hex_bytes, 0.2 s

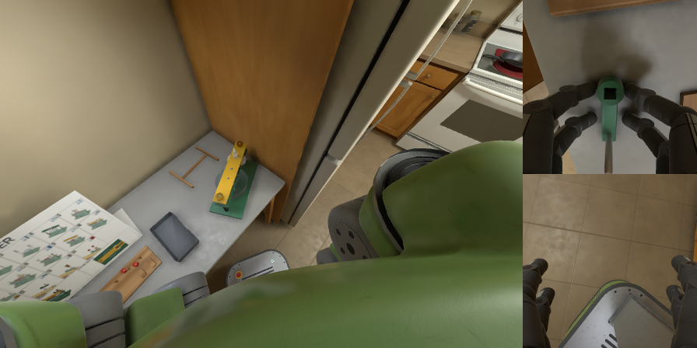R 314 1095 -167, 37 88 -29, -49 -8 -87, 126, tips 18 -74 147, 18 74 147, -18 74 147, -18 -74 147. L -515 796 -231, 0 100 0, -66 0 75, 29, tips 18 22 146, 18 -23 147, -18 -22 147, -18 22 147. Base. Head -20 60. Camera 1661, 0 87 50, 100 0 0

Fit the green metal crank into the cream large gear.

800800800800800800000800800800800800800800800800800800800800800800800800800D808007C98008008338008008358008007CF800800800800800800
